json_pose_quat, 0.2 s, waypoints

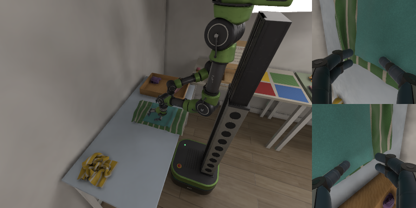R 451 -78 855, 67 0 -74, 74 1 67, 48, tips 0 -36 146, 12 29 147, -12 29 147. L 451 105 854, 66 0 -75, -75 0 -66, 50, tips 0 38 146, 12 -29 147, -12 -29 147. Base. Camera 110 911 1760, 27 -70 -66, -94 -35 0
{"right": {"position": [0.451, -0.078, 0.855], "rotation": [0.256, 0.659, 0.661, 0.251], "gripper": 0.048, "thumb": [0.000, -0.036, 0.146], "index": [0.012, 0.029, 0.147], "middle": [-0.012, 0.029, 0.147]}, "left": {"position": [0.451, 0.105, 0.854], "rotation": [0.251, -0.661, 0.662, -0.251], "gripper": 0.050, "thumb": [0.000, 0.038, 0.146], "index": [0.012, -0.029, 0.147], "middle": [-0.012, -0.029, 0.147]}, "base": [0.000, 0.000, 0.000]}

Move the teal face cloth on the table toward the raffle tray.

{"right": {"position": [0.455, -0.078, 0.886], "rotation": [0.232, 0.668, 0.670, 0.227], "gripper": 0.043, "thumb": [0.000, -0.032, 0.145], "index": [0.012, 0.030, 0.147]}, "left": {"position": [0.455, 0.105, 0.885], "rotation": [0.226, -0.670, 0.670, -0.227], "gripper": 0.044, "thumb": [0.000, 0.031, 0.145]}, "base": [0.000, -0.001, 0.000]}
